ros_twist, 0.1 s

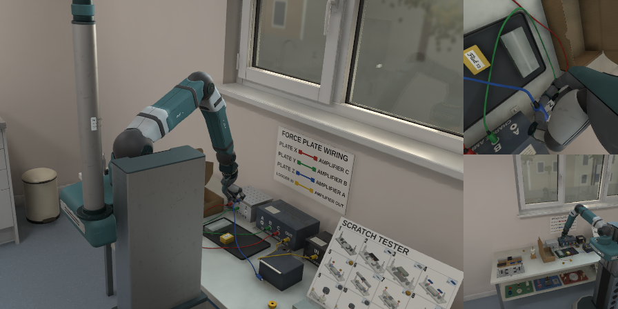R 210 -561 147, -47 -50 -73, 83 2 -55, 2, tips 17 34 106, 19 58 108, 7 45 63. Base. Camera -1092 573 1012, 72 -59 -36, -62 -79 6

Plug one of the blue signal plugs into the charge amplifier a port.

twist: {linear: {x: -0.092, y: -0.082, z: -0.124}, angular: {x: 0.21, y: 0.08, z: -0.19}}
gripper: {position: 0.000}
thumb: {thumb_x: 0.000, thumb_y: 0.000, thumb_z: 0.000}
index: {index_x: 0.000, index_y: 0.000, index_z: 0.000}
middle: {middle_x: 0.000, middle_y: 0.000, middle_z: 0.000}
cmd_vel: {linear: {x: 0.000, y: 0.000}, angular: {z: 0.00}}
